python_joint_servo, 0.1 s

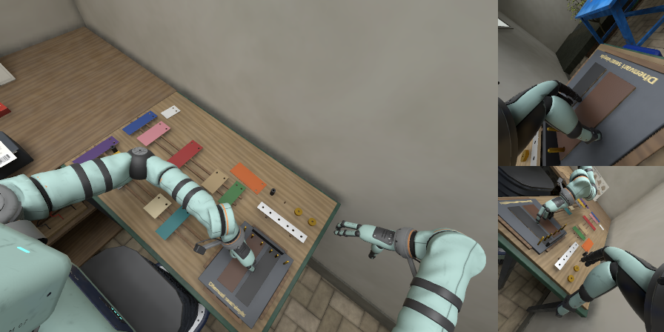R joints 75 69 -47 55 160 -121 -40, 554 -383 1025, 0 0 -100, 0 100 0, 81, tips 13 -10 103, 18 89 104, 3 90 105. L joints 75 13 -66 96 83 -73 23, 360 -176 881, 3 0 -100, 0 100 0, 43, tips 13 -1 104, 12 -76 105, 5 -37 53. Torso joints 224. Base. Camera 240 -190 1599, 47 24 -85, 61 -79 11
right.servo_j([1.311, 1.199, -0.814, 0.968, 2.791, -2.110, -0.705])
right.gripper.move(0.081)
right.move_thumb(0.013, -0.010, 0.103)
right.move_index(0.018, 0.089, 0.104)
right.move_middle(0.003, 0.090, 0.105)
left.servo_j([1.304, 0.220, -1.159, 1.679, 1.445, -1.269, 0.400])
left.gripper.move(0.043)
left.move_thumb(0.013, -0.001, 0.104)
left.move_index(0.012, -0.076, 0.105)
left.move_middle(0.005, -0.037, 0.053)
torso.move(0.224)
base.move(0.000, 0.000, 0.000)

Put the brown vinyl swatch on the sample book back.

left.servo_j([1.304, 0.224, -1.159, 1.685, 1.445, -1.270, 0.403])
left.gripper.move(0.042)
left.move_thumb(0.013, -0.003, 0.104)
left.move_index(0.013, -0.074, 0.105)
left.move_middle(0.005, -0.037, 0.058)
